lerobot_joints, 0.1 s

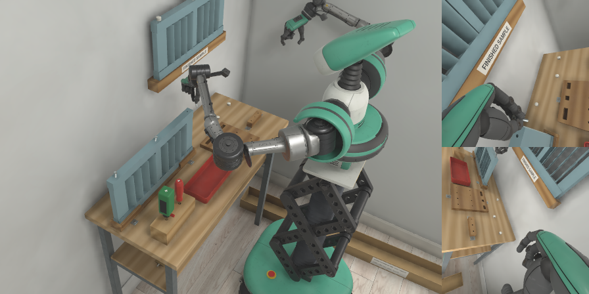R joints 86 97 -71 93 -61 77 131, 401 -479 317, 1 0 -100, 70 71 0, 41, tips 16 9 116, 15 85 118, 6 43 74, -9 40 66, -21 39 59. L joints 81 46 -65 95 82 -70 2, 547 120 293, 0 0 -100, -71 70 0, 0, tips 15 -41 124, 23 -50 125, 6 -54 125, -10 -41 62, -22 -40 56. Torso joints 328. Base. Camera -174 1272 1291, 34 -65 -68, -86 -50 6
{"right_j1.pos": 85.8, "right_j2.pos": 96.5, "right_j3.pos": -70.7, "right_j4.pos": 92.8, "right_j5.pos": -61.0, "right_j6.pos": 77.3, "right_j7.pos": 130.8, "right_grip.pos": 42, "right_thumb_x.pos": 15.5, "right_thumb_y.pos": 8.6, "right_thumb_z.pos": 116.3, "right_index_x.pos": 15.1, "right_index_y.pos": 84.9, "right_index_z.pos": 117.7, "right_middle_x.pos": 6.0, "right_middle_y.pos": 43.4, "right_middle_z.pos": 74.2, "right_ring_x.pos": -9.4, "right_ring_y.pos": 40.4, "right_ring_z.pos": 65.6, "right_little_x.pos": -21.4, "right_little_y.pos": 38.8, "right_little_z.pos": 59.1, "left_j1.pos": 80.8, "left_j2.pos": 45.9, "left_j3.pos": -65.1, "left_j4.pos": 95.1, "left_j5.pos": 81.6, "left_j6.pos": -69.7, "left_j7.pos": 1.8, "left_grip.pos": 0, "left_thumb_x.pos": 14.9, "left_thumb_y.pos": -41.3, "left_thumb_z.pos": 124.1, "left_index_x.pos": 23.5, "left_index_y.pos": -50.1, "left_index_z.pos": 125.1, "left_middle_x.pos": 6.3, "left_middle_y.pos": -54.3, "left_middle_z.pos": 124.9, "left_ring_x.pos": -10.1, "left_ring_y.pos": -40.7, "left_ring_z.pos": 62.1, "left_little_x.pos": -21.7, "left_little_y.pos": -40.1, "left_little_z.pos": 56.4, "t1.pos": 328.5, "forward.pos": 0.0, "left.pos": 0.0, "turn_left.pos": 0.0}

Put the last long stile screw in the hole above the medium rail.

{"right_j1.pos": 85.8, "right_j2.pos": 96.5, "right_j3.pos": -70.8, "right_j4.pos": 92.7, "right_j5.pos": -61.0, "right_j6.pos": 77.3, "right_j7.pos": 130.7, "right_grip.pos": 42, "right_thumb_x.pos": 15.5, "right_thumb_y.pos": 8.6, "right_thumb_z.pos": 116.3, "right_index_x.pos": 15.2, "right_index_y.pos": 84.8, "right_index_z.pos": 117.7, "right_middle_x.pos": 6.0, "right_middle_y.pos": 43.4, "right_middle_z.pos": 74.3, "right_ring_x.pos": -9.5, "right_ring_y.pos": 40.5, "right_ring_z.pos": 65.6, "right_little_x.pos": -21.3, "right_little_y.pos": 38.8, "right_little_z.pos": 59.2, "left_j1.pos": 80.4, "left_j2.pos": 47.9, "left_j3.pos": -63.5, "left_j4.pos": 92.1, "left_j5.pos": 84.1, "left_j6.pos": -70.4, "left_j7.pos": -3.6, "left_grip.pos": 0, "left_thumb_x.pos": 15.4, "left_thumb_y.pos": -43.7, "left_thumb_z.pos": 122.6, "left_index_x.pos": 23.0, "left_index_y.pos": -49.0, "left_index_z.pos": 124.5, "left_middle_x.pos": 6.3, "left_middle_y.pos": -53.2, "left_middle_z.pos": 124.3, "left_ring_x.pos": -10.2, "left_ring_y.pos": -40.7, "left_ring_z.pos": 61.8, "left_little_x.pos": -20.5, "left_little_y.pos": -39.8, "left_little_z.pos": 57.0, "t1.pos": 328.4, "forward.pos": 0.0, "left.pos": 0.1, "turn_left.pos": 0.0}
